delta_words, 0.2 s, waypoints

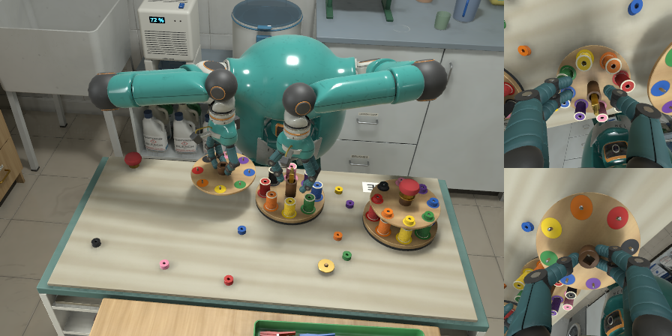R -64 810 944, -1 100 0, -58 0 81, 20, tips 0 -20 145, 12 18 146, -12 17 146. L 107 812 891, 0 100 0, -90 0 43, 45, tips 0 32 145, 12 -30 146, -12 -31 146. Base. Camera 920, 1 65 76, 100 -1 0

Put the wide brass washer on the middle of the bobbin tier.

R right 33 up 20 near 4 tipaway 0 close 15t500519492i500484494m500486495 L right 3 down 9 near 45 tipnear 1 ccw 1 open 1t500500500i500500500m500500500 B500500500
